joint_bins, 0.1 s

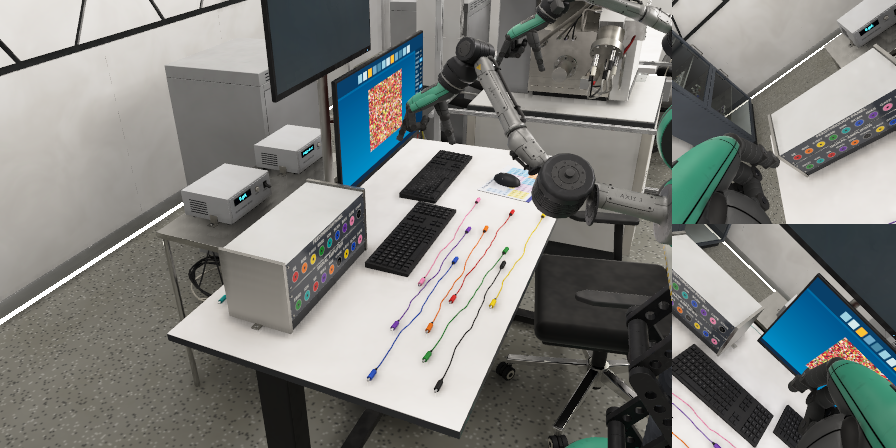R joints -2 120 29 92 112 -75 16, 452 -391 569, 0 -1 -100, 100 0 0, 72, tips 15 -12 123, 16 105 124, 6 44 75, -10 40 66, -21 39 59. L joints 97 9 -53 62 48 -100 39, 603 41 520, 0 0 -100, -100 0 0, 72, tips 15 12 123, 16 -106 124, 6 -44 74, -10 -40 67, -21 -39 60. Torso joints 374. Base. Camera 305 1329 1031, 33 -81 -48, -94 -35 -6

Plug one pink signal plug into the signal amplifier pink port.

128 128 128 128 128 128 128 190 128 128 128 128 128 128 128 128 128 128 128 128 128 128 128 128 128 128 128 128 128 128 190 128 128 128 128 128 128 128 128 128 128 128 128 128 128 128 128 142 127 126
